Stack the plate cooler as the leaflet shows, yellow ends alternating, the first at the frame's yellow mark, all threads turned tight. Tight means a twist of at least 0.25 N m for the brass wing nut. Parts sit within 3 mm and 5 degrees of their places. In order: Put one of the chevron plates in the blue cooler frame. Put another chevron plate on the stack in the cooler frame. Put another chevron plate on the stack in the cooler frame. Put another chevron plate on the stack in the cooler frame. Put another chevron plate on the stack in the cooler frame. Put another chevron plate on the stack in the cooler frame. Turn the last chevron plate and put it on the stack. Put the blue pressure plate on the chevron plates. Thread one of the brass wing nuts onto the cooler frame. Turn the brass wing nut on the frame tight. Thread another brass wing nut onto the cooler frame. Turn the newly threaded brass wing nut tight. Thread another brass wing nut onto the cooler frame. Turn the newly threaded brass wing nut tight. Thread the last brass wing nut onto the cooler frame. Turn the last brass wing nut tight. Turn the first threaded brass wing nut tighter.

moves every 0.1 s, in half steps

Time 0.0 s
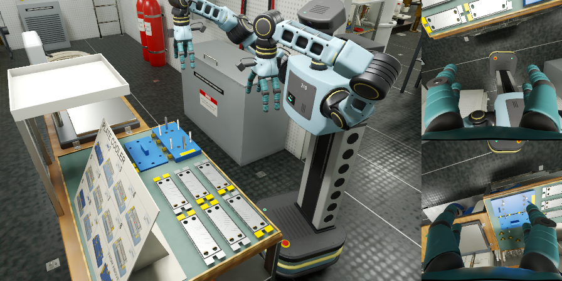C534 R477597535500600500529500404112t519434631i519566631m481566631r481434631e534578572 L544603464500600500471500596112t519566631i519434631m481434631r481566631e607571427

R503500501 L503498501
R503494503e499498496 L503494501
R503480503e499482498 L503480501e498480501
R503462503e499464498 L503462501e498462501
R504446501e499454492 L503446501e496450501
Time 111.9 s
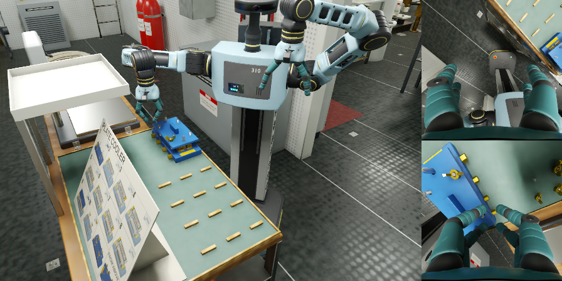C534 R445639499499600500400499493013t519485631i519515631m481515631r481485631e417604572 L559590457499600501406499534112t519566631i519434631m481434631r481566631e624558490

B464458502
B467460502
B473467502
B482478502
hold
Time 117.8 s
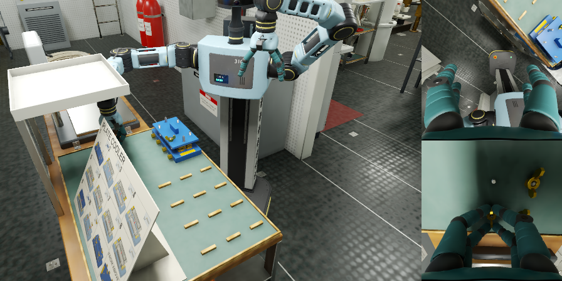C534 R407666496499600500417500444000t519492631i519507631m481507631r481492631e406609573 L545590482500600500406500533112t519566631i519434631m481434631r481566631e612558512

R513482506499498498500m500484491r500516492
R531468511497494499500i500484492
R570470521500470500500
R610474534500442500500
R626460539500414500500
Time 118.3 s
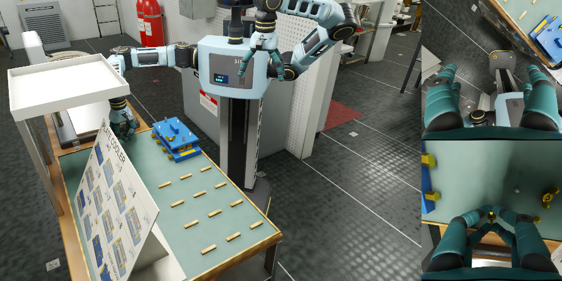C534 R419661500499600499430499428000t519492631i519507631m481507631r481492631e405608575 L545590482500600500406500533112t519566631i519434631m481434631r481566631e612558512

R624434539500398500500e502476499
R613410537502390499500
R608398534502388499500
R614408539502390499500
R622428544502396499500
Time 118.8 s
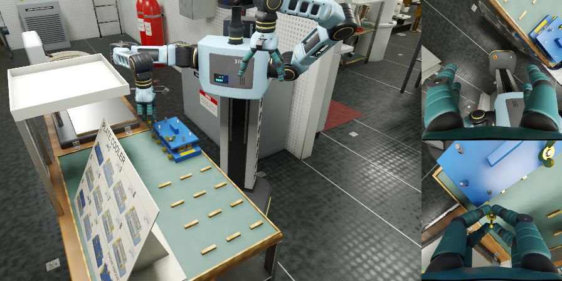C534 R444643507499600498503499400000t519492630i519507631m481507631r481492631e406602574 L545590482500600500406500533112t519566631i519434631m481434631r481566631e612558512

R624464550504420499500
R617496548504450499500
R596514542502476499500
R574518533
R552514523e506492481
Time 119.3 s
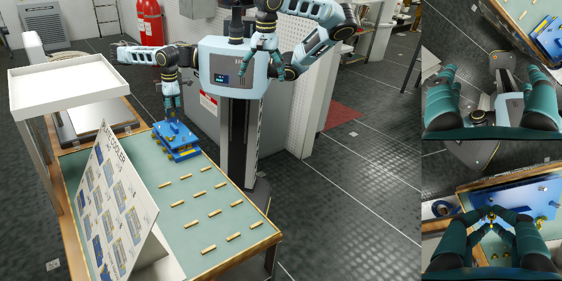C534 R465642516499600499532500405000t519492630i519507631m481507631r481492631e408600566 L545590482500600500406500533112t519566631i519434631m481434631r481566631e612558512

R535510516
R520506510501500497500
hold
R503500503
hold
hold
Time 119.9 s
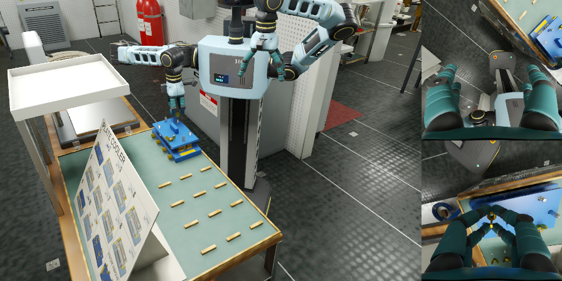C534 R468643517500600500532500405000t519492630i519507631m481507631r481492631e409599564 L545590482500600500406500533112t519566631i519434631m481434631r481566631e612558512

R501506502500476500500
R500514500500456500500
R500516500500446500500
R501514502500450500500
R501514502500466500500
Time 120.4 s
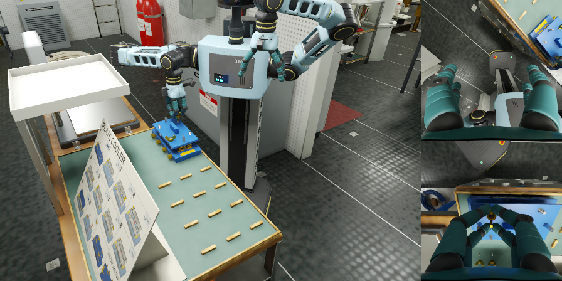C534 R468646517500600500556500417000t519492630i519507631m481507631r481492631e409601564 L545590482500600500406500533112t519566631i519434631m481434631r481566631e612558512

R501514502
R501514502
R501514502
R501510502
R501508502
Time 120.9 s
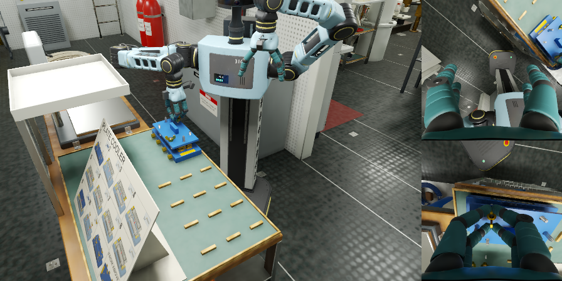C534 R468649517500600500562500422000t519492630i519507631m481507631r481492631e409602564 L545590482500600500406500533112t519566631i519434631m481434631r481566631e612558512

hold
R501500502
hold
hold
R501500502500548500500
R499502503500598500500e501494502
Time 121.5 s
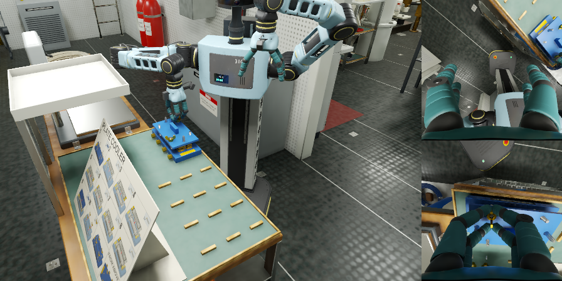C534 R468649517500600500558500418000t519492630i519507631m481507631r481492631e409603564 L545590482500600500406500533112t519566631i519434631m481434631r481566631e612558512

R499502503500634500500
R499502504500644500500
R499502504500646500500e503490501
R501502504500646500500
R501502504498646501500
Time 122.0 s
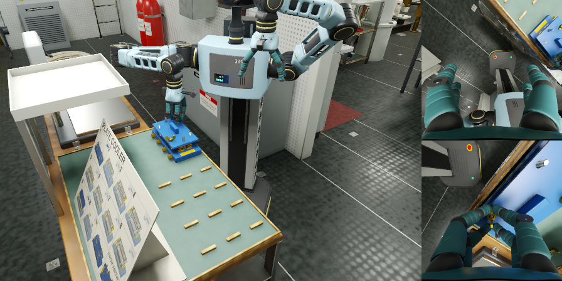C534 R468649517500600500459500409000t519492630i519507631m481507631r481492631e409601564 L545590482500600500406500533112t519566631i519434631m481434631r481566631e612558512

R501502504498646501500
R501502504498648501500e501492502
R501502504500640500500
R501502504500598500500
R501502504500552500500
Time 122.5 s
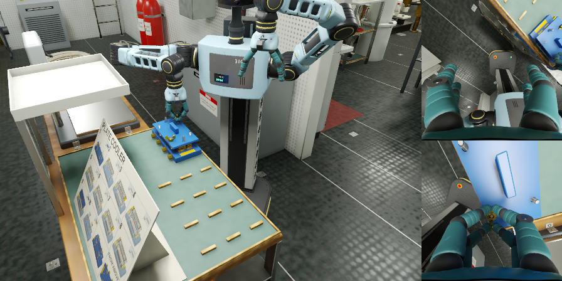C534 R468649517500600500401500486000t519492630i519507631m481507631r481492631e409599565 L545590482500600500406500533112t519566631i519434631m481434631r481566631e612558512

hold
hold
hold
hold
R501500504500496500500t500505498i500491496m500492497r500508497
R501498504500492500500t500499500i500499500m500499500r500499500
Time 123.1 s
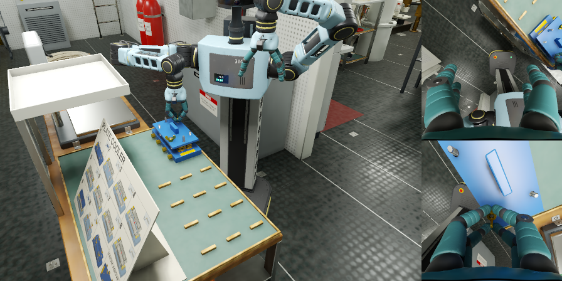C534 R468649517500600500400500494000t519492630i519507631m481507631r481492631e409599565 L545590482500600500406500533112t519566631i519434631m481434631r481566631e612558512

Rt500498500i500502500m500502500r500498500
R501494504t500498500i500502500m500502500r500498500
R501478504500496500500
R501464502500494500500
R501468502
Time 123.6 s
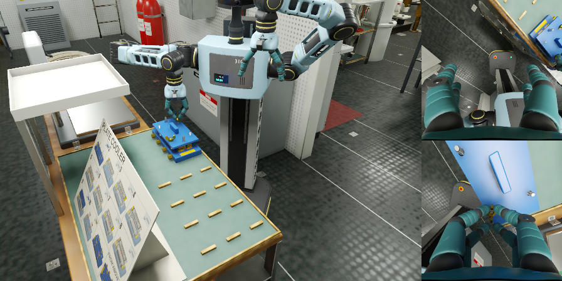C534 R468646518500600500401500490004t519490631i519510632m481510631r481490631e409598565 L545590482500600500406500533112t519566631i519434631m481434631r481566631e612558512

Ri500501500m500501500
R501494502500498500500t500499500m500502500r500499500
hold
hold
hold
R499496503516538499500t500501500i500495498m500496499r500503499
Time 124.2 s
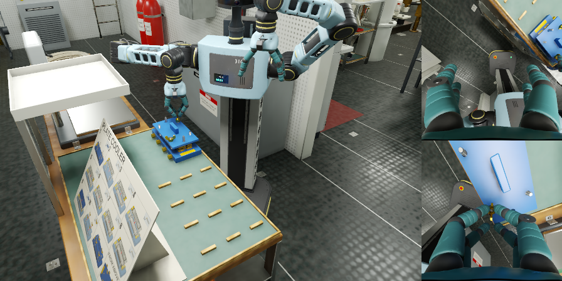C534 R468644518500600500401500489006t519489631i519511632m481511631r481489631e409598565 L545590482500600500406500533112t519566631i519434631m481434631r481566631e612558512

R494494506535578497500t500505499i500490496m500491497r500509497e508494480
R490494509547606491500t500501500i500496499m500497499r500503499e506496487
R489494510550612486500t500504498i500493497m500493497r500507497e496504508
R487498513547614476500t500499501i500504501m500503501r500497501e486514534
R486504515541608472500e479524553
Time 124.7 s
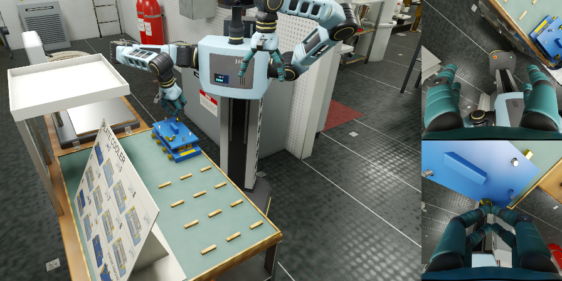C534 R467643520518595526416501555000t519492630i519506630m481507630r481493630e409598565 L545590482500600500406500533112t519566631i519434631m481434631r481566631e612558512

R490516516527576479500e481526550
R495528516513540489500i500502501
R502524518
R506514523
R518504528
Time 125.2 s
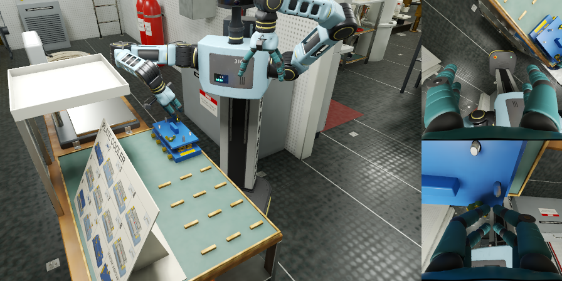C534 R466647523536589527440500580003t519490631i519509631m481509631r481490631e406602573 L545590482500600500406500533112t519566631i519434631m481434631r481566631e612558512

R530500526
R544498511
R554498491t499499500
R557500469
R550502452t499496501
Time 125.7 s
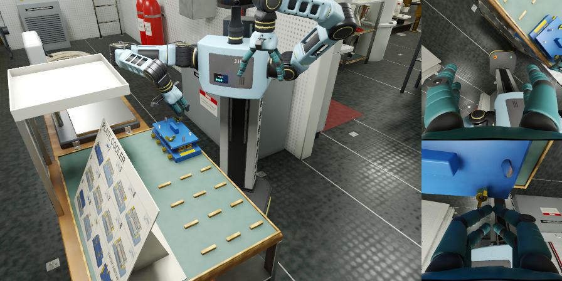C534 R474647524535589527440499580000t519495629i519510631m481510631r481490631e407601569 L545590482500600500406500533112t519566631i519434631m481434631r481566631e612558512

R531502441t499494502
R510500440499500498500
R484500452t500499500
R467500469t501501500
R452502488i500495498
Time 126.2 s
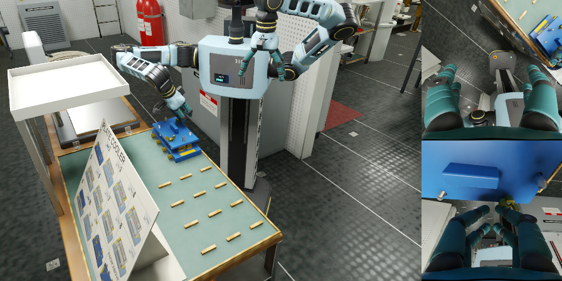C534 R476647514536589528440499580008t518489631i519513632m481510631r481490631e411601560 L545590482500600500406500533112t519566631i519434631m481434631r481566631e612558512

R444502508i500495498e486502534
R444502529e479502553
R453500549i500502501e480500561
R472500564i500504502
R492498566i500505502
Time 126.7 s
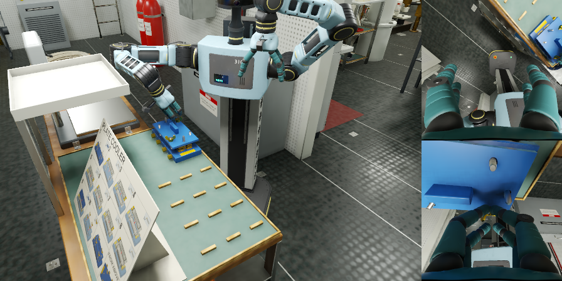C534 R465648519536589527440500580000t519490631i519506629m481510631r481490631e407602570 L545590482500600500406500533112t519566631i519434631m481434631r481566631e612558512

R514500554i500505502
R531500538i500502501
R547500516t499502499
R556500497t499501500
R556500473
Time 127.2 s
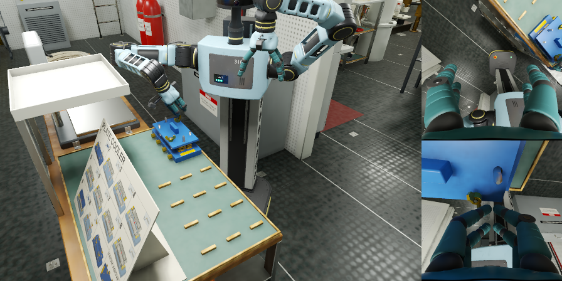C534 R471648526536589527440500580000t519493630i519510631m481510631r481490631e406602572 L545590482500600500406500533112t519566631i519434631m481434631r481566631e612558512

R551500456
R536500442t499495502
R518502439t499495502
R493500447t500497501
R473500463t501500500
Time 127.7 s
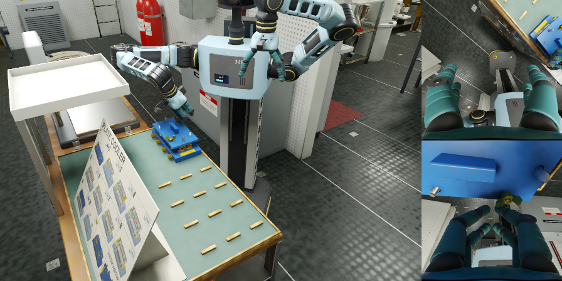C534 R477648515536589528440499580008t518490632i519514632m481510631r481490631e410601560 L545590482500600500406500533112t519566631i519434631m481434631r481566631e612558512

R456500481i500495498
R445502499i500494498
R442504521i500495498
R448502542
R465500560i500503501e481498563
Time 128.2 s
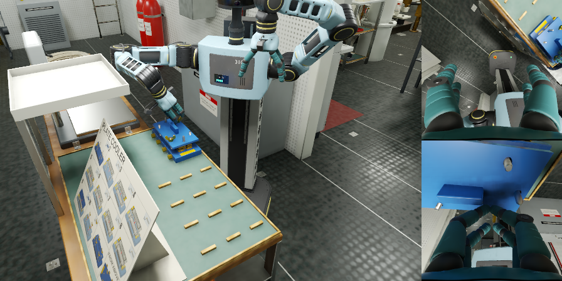C534 R467648515536589527440500580000t519490631i519504629m481510631r481490631e408602566 L545590481500600500406500533112t519566631i519434631m481434631r481566631e612558512

R486498566i500505502e483502558
R508498558i500505502e492498539
R527500544e495502518
R543500524t499502499e503496491
R554500504t499501499
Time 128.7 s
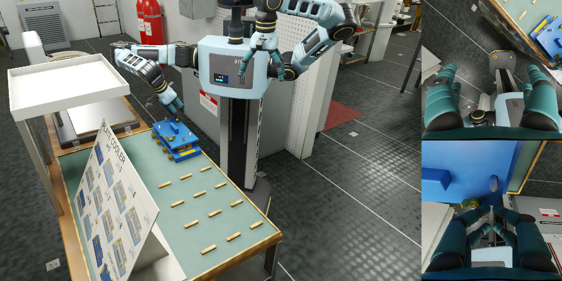C534 R467648526536589527440500580002t519491631i519509631m481510631r481490631e406602574 L545590482500600500406500533112t519566631i519434631m481434631r481566631e612558512

R556500479
R555500461t499498501
R541500447t499496502
R524502439t499495502
R498500444t500498501
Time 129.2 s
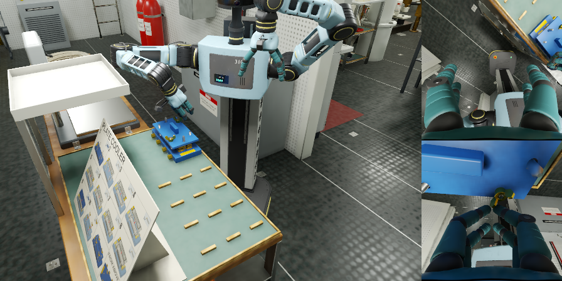C534 R478648518536589528440499580003t518491631i519510631m481510631r481490631e410601562 L545590482500600500406500533112t519566631i519434631m481434631r481566631e612558512

R479500456
R460500475i500496499
R449502493
R442502517i500495499
R445502537
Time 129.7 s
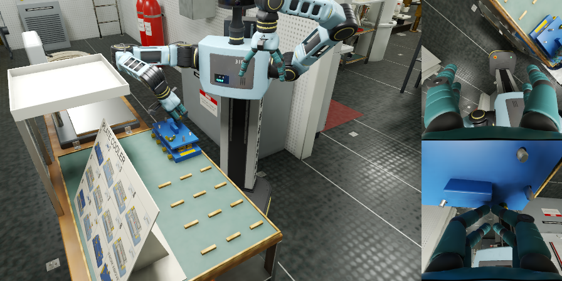C534 R471648513536589527440500580000t518490631i519506630m481510631r481490631e409601563 L545590482500600500406500533112t519566631i519434631m481434631r481566631e612558512

R461500555i500503501
R482500561i500505502
R500498551i500506502
R511498534
R513500519t500503499i500502500
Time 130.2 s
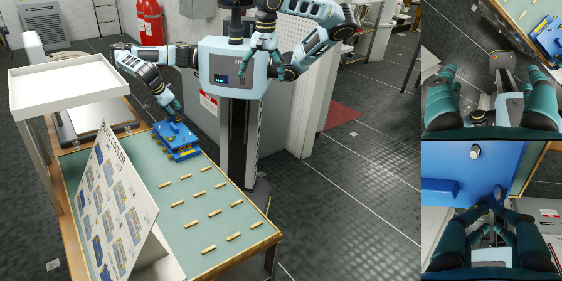C534 R466648523536589527440500580005t519488632i519509631m481510631r481490631e406603574 L545590482500600500406500533112t519566631i519434631m481434631r481566631e612558512

Rt500503499
hold
hold
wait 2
R502492499t499501499
R501484497t499500500
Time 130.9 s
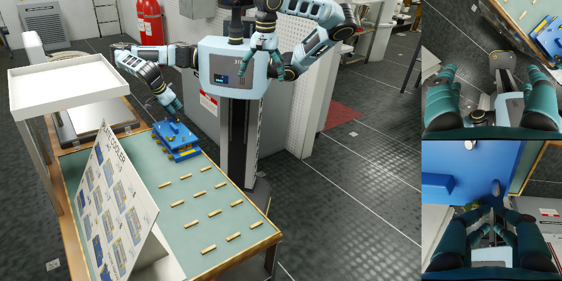C534 R467648524536589527440500580002t519491631i519510631m481510631r481490631e406603574 L545590482500600500406500533112t519566631i519434631m481434631r481566631e612558512

R499476498
R501474497498494501500
R503480495494458506500e511480463
R506486492489418510500e524472431
R510494491485390511500
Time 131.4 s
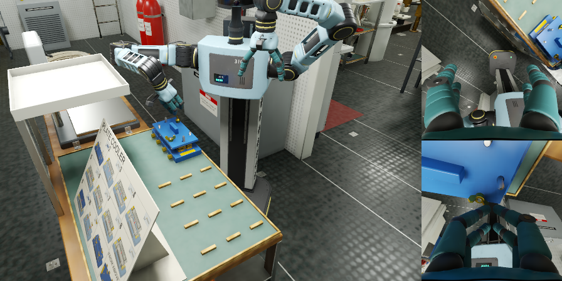C534 R466644523528591531425500566003t518491631i519510631m481510631r481490631e408600568 L545590482500600500406500533112t519566631i519434631m481434631r481566631e612558512

R511498490480380511500t500499500
R510502492479376507500
R508502493478376503500
R506502494479376499500e513492475
R504502494479376494500
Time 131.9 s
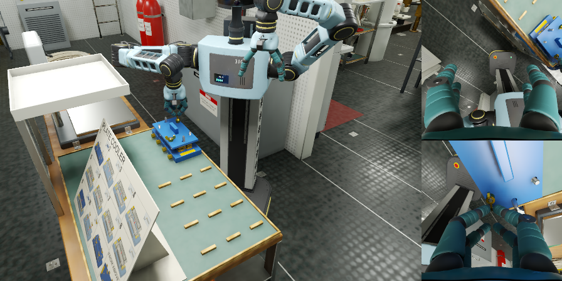C534 R468644521495596526402500481004t518490631i519510631m481510631r481490631e413598556 L545590482500600500406500533112t519566631i519434631m481434631r481566631e612558512

R504502494480374490500
R504502494480374485500
R504502492484376482500
R502502493487376481500e483516531
R502508493493376479500
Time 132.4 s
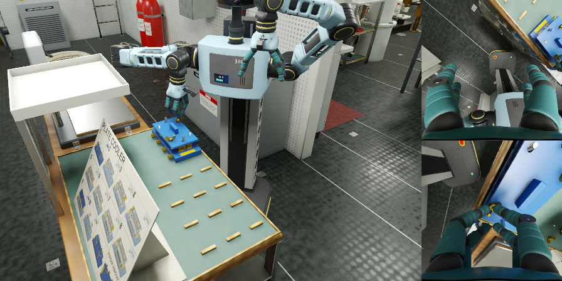C534 R468645519490599506449500414004t518490631i519510631m481510631r481490631e411600559 L545590482500600500406500533112t519566631i519434631m481434631r481566631e612558512

R502512493496382480500
R501520496498416486500
R501524497499456492500
R500524500
R501518502
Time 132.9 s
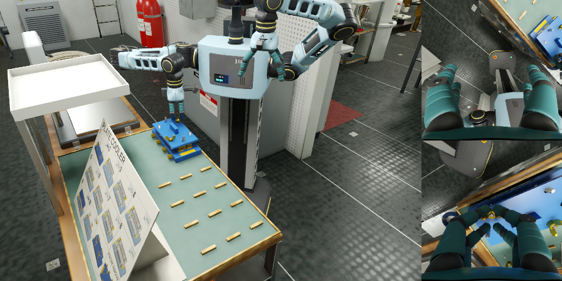C534 R469649517500600500512500401004t518490631i519510631m481510631r481490631e409604563 L545590482500600500406500533112t519566631i519434631m481434631r481566631e612558512

hold
hold
hold
hold
R503498501500532500500
R503498501500564500500
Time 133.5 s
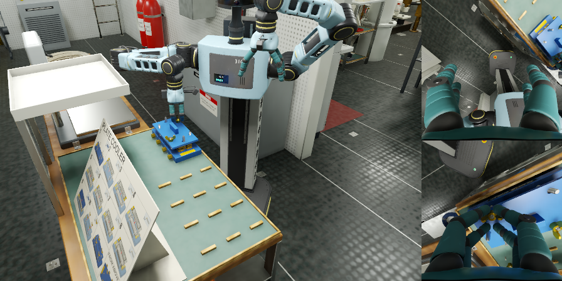C534 R468650517500600500511500401004t518490631i519510631m481510631r481490631e409605563 L545590482500600500406500533112t519566631i519434631m481434631r481566631e612558512

R501500502500600500500e502492499
R501500502498622501500
R501500502498634501500
R501498502498640501500
R501500502500640500500e501488502
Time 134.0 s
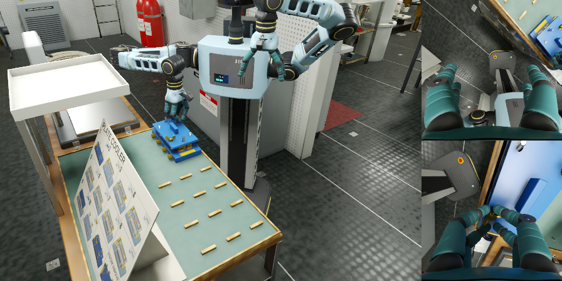C534 R469650517500600500429500430004t518490631i519510631m481510631r481491631e409603564 L545590482500600500406500533112t519566631i519434631m481434631r481566631e612558512

R501500502500640500500i500499500r500500501
R501500502500640500500
R501500502498642501500r500499501
R501500502498642501500
R501500502498642501500e501492502
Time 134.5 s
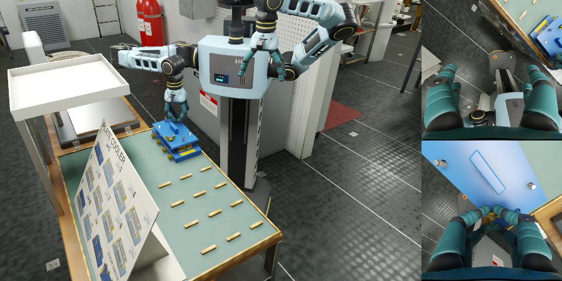C534 R468650517500600500401500516003t518490631i519509631m481510631r481491631e409602564 L545590482500600500406500533112t519566631i519434631m481434631r481566631e612558512

R503500501500640500500
R503500501500640500500
R501500502500640500500
R501500502500642500500i500500501e501490502
R501500502500642500500
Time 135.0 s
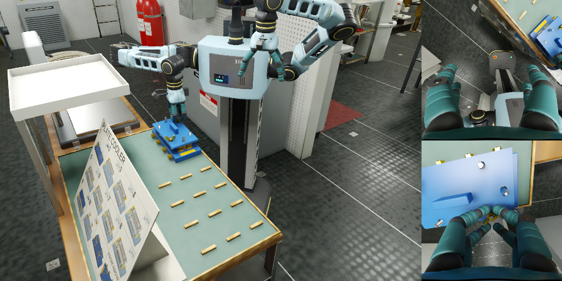C534 R468650517500600500475500597003t518490631i519509631m481510631r481491631e409600564 L545590482500600500406500533112t519566631i519434631m481434631r481566631e612558512

R503500501500642500500
R503500501500640500500
R503500501500640500500i500501500r500498500
R501500502500634500500e503488501
R501500502500626500500
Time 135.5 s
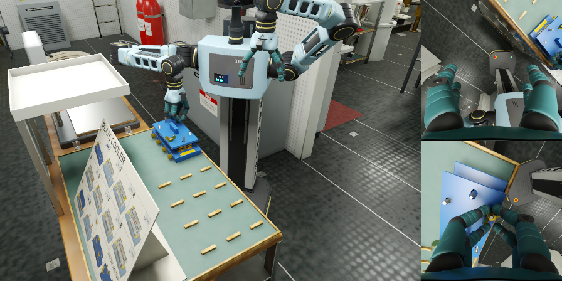C534 R469650517500600500570500571002t518490631i519508631m481510631r481491631e409599565 L545590482500600500406500533112t519566631i519434631m481434631r481566631e612558512

R500500500500602500500i500502500
R500500500500576500500r500498501
R501500502500550500500
R501498502500534500500i500502501
R501498502500526500500i500502501
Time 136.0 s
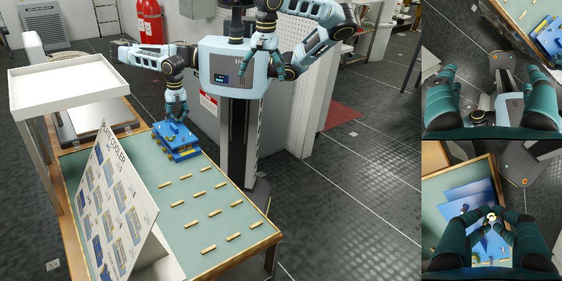C534 R469650517500600500597500524002t518490631i519509631m481510631r481491631e409597565 L545590482500600500406500533112t519566631i519434631m481434631r481566631e612558512

R501500502500524500500i500503501
R501500502500524500500
R501500502500526500500
R501500502500526500500r500497501
R501500502500524500500
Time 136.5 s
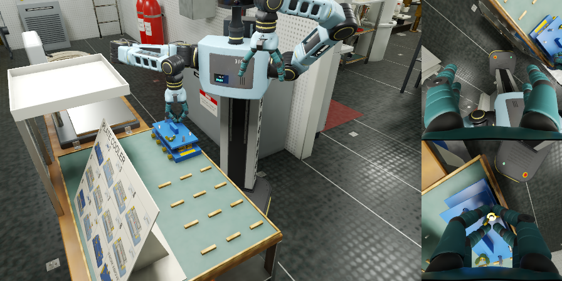C534 R468650517500600500600500506002t518490631i519509631m481510631r481491631e409597565 L545590482500600500406500533112t519566631i519434631m481434631r481566631e612558512

R501500502500524500500
R501500502500524500500
R501500502500520500500i500504501
R501500502500514500500r500496501
R501500502500510500500
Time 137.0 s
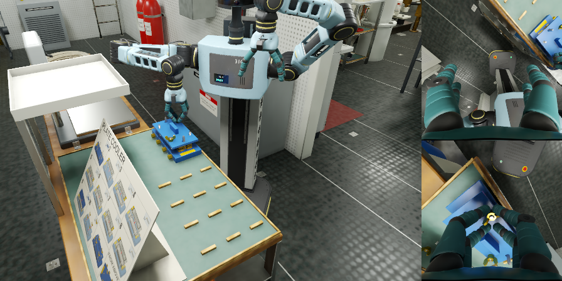C534 R468650517500600500600500492003t518490631i519509631m481510631r481491631e409597565 L545590482500600500406500533112t519566631i519434631m481434631r481566631e612558512

R501500502500510500500
R503498501500510500500r500496502
R501498502498510501500
R501500502498510501500r500495502
R501500502500510500500
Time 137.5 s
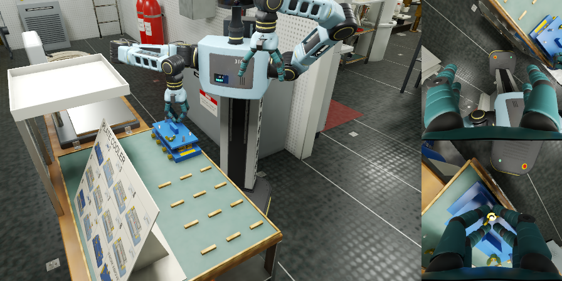C534 R468650517500600500599500486003t518490631i519509631m481510631r481491631e409597565 L545590482500600500406500533112t519566631i519434631m481434631r481566631e612558512

R501500502500510500500
R501500502500510500500i500505502
R501500502500510500500
R501500502500510500500
R503500501500510500500
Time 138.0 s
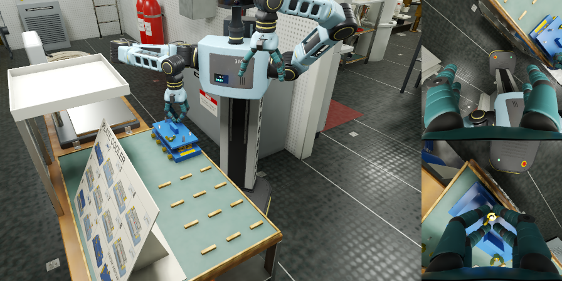C534 R468650517500600500598500480003t518490631i519509631m481510631r481491631e409597565 L545590482500600500406500533112t519566631i519434631m481434631r481566631e612558512

R503500501500512500500r500494502
hold
R501500502
R501500502500504500500
Ri500506502
